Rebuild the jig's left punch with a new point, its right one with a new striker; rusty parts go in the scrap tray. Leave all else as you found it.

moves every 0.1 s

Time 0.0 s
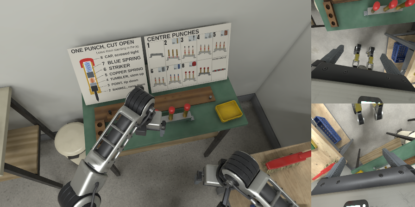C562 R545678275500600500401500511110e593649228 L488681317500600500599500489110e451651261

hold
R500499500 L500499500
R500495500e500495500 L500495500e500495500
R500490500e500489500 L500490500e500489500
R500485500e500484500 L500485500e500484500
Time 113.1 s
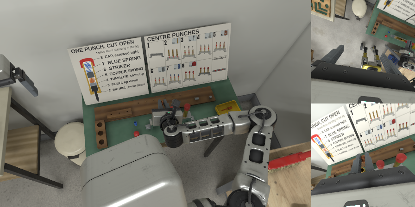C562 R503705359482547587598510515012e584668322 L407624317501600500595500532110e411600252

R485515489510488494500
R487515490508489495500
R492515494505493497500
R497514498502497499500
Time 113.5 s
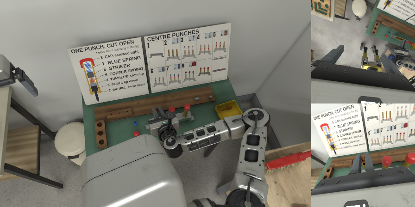C562 R498711355472538588596501529012e582673322 L407624317501600500595500532110e411600252

R500509500
R500503500
hold
hold
R500503500500500499500
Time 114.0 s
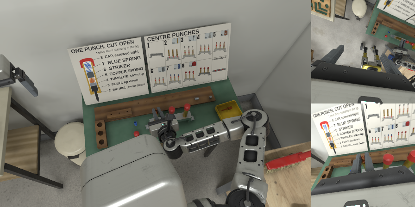C562 R498714355471537588595500531012e581674322 L407624317501600500595500532110e411600252

R499506501
R499505502503500501500
R499502503506500502500
R500500501508500502500
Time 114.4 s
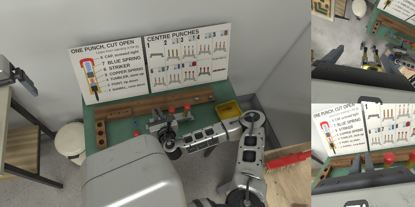C562 R497715356471533590595500531012e581676322 L407624317501600500595500532110e411600252

R500500499509500503500
R500500499509500503500
R500500499509500503500e495506500
R501500499510500503500
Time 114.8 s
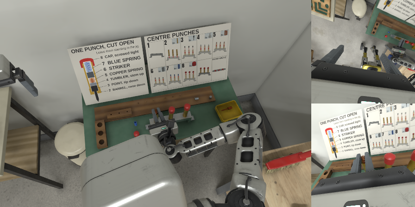C562 R498715355470520593595500531012e579679321 L407624317501600500595500532110e411600252

R500499499510500503500
R500500499509500503500
R500501499509500502500
R501501498
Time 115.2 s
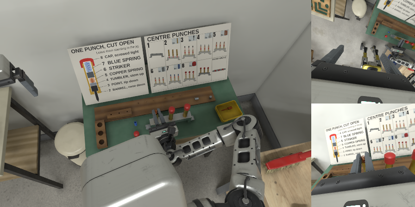C562 R498715355469507595595500531012e578682321 L407624317501600500595500532110e411600252

R501501499502500501500
hold
R500501500
hold
hold
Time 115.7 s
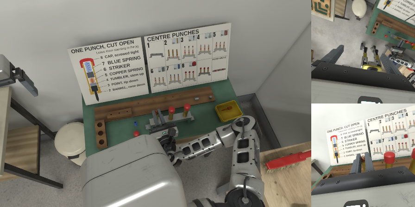C562 R498716355469503595595500531012e578683320 L407624317501600500595500532110e411600252

R500501500
R500501500500500500511
R500501499
hold
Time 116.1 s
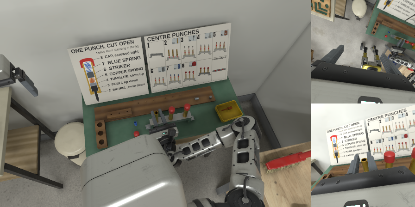C562 R498716354469503595595500531023e577683320 L407624317501600500595500532110e411600252

hold
hold
hold
R502495494
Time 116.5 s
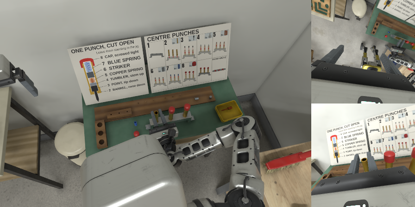C562 R498716354469503595595500531023e577683320 L407624317501600500595500532110e411600252

R505490489499501500503
R510488492496504502500
R513489499492507505500
R516490507490509507500
